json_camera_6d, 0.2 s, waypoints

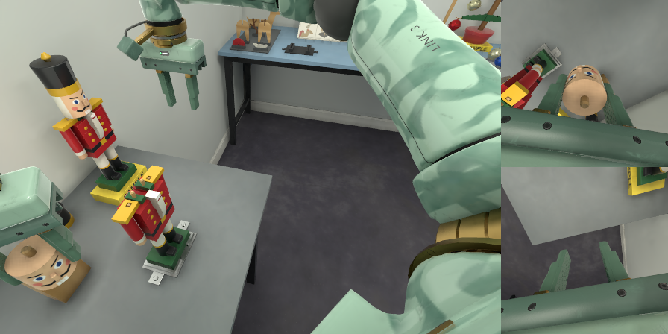R -145 -141 510, 0 70 71, -96 -19 19, 44. L -249 113 287, -1 70 72, -88 33 -33, 49. Base. Camera 498, 0 -69 -72
{"right": {"position": [-0.145, -0.141, 0.510], "rotation": [-0.269, 0.685, -0.677, -0.963, -0.194, 0.186], "gripper": 0.044}, "left": {"position": [-0.249, 0.113, 0.287], "rotation": [0.469, 0.635, -0.614, -0.883, 0.329, -0.334], "gripper": 0.049}, "base": [0.000, 0.000, 0.000]}

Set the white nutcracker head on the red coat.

{"right": {"position": [-0.145, -0.141, 0.510], "rotation": [-0.269, 0.685, -0.678, -0.963, -0.194, 0.186], "gripper": 0.044}, "left": {"position": [-0.227, 0.068, 0.288], "rotation": [0.568, 0.597, -0.566, -0.823, 0.404, -0.400], "gripper": 0.038}, "base": [0.000, 0.000, 0.000]}
